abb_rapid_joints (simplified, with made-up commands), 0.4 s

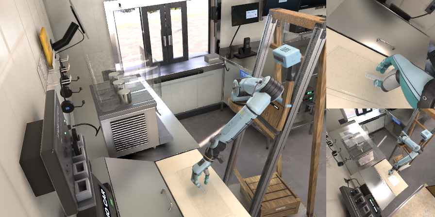R joints -82 62 -44 113 -34 -18 102, 628 371 72, -1 17 -98, 100 7 0, 26, tips 15 24 125, 25 65 125, 6 66 125, -10 43 57, -22 41 52. Torso joints 836. Camera 947 1311 1121, -14 -86 -50, -98 20 -8
MoveAbsJ [-82.5,62.3,-44.5,112.9,-34.1,-17.6,102.2], v10, fine, tool0;
g_MoveTo 26.2;
Set_thumb [14.9,24.2,124.7];
Set_index [25.2,65.0,125.5];
Set_middle [6.2,65.8,125.2];
Set_ring [-10.3,43.0,57.4];
Set_little [-22.2,41.0,51.6];
Set_torso [835.9];

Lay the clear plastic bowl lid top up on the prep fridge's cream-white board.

MoveAbsJ [-83.2,51.9,-43.9,116.7,-37.5,-12.1,99.8], v150, fine, tool0;
g_MoveTo 52.5;
Set_thumb [14.9,13.0,124.8];
Set_index [23.8,79.9,125.5];
Set_middle [6.2,79.9,125.3];
Set_ring [-10.2,41.3,63.8];
Set_little [-20.8,38.1,57.1];
